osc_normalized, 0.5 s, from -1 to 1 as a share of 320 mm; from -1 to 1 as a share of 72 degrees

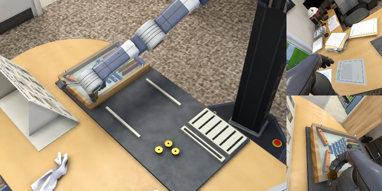R 526 -457 71, 0 0 -100, -77 -64 0, 21, tips 14 28 124, 25 63 126, 6 64 125, -10 43 56, -22 42 51. L 371 334 413, 0 0 -100, -100 0 0, 96, tips 15 12 123, 21 -106 124, 4 -106 125, -13 -107 122, -28 -104 102. Base. Camera 1179 298 1189, -52 -40 -76, -58 82 -4

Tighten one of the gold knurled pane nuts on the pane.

[-0.001, -0.001, 0.002, 0.004, 0.001, 0.488, 0.27, -0.001, -0.022, 0.002, -0.001, 0.034, 0.000, 0.000, 0.029, 0.001, 0.001, -0.009, 0.016, -0.001, -0.001, 0.010, 0.000, 0.000, 0.000, 0.000, 0.000, 0.000, -1.00, 0.000, 0.000, 0.000, 0.000, 0.000, 0.000, 0.000, 0.000, 0.000, 0.000, 0.000, 0.000, 0.000, 0.000, 0.000, 0.000, 0.000, 0.000]
